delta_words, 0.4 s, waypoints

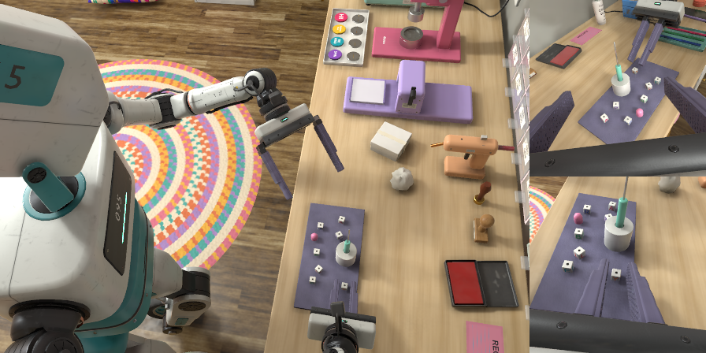R 89 1063 381, 15 59 80, 98 1 -19, 25. L 31 941 594, 43 49 -75, -87 0 -50, 128. Base. Camera 1111, -7 84 54, 100 9 0

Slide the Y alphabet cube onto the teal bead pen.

R right 2 down 22 away 10 tipaway 0 L right 0 B500500500
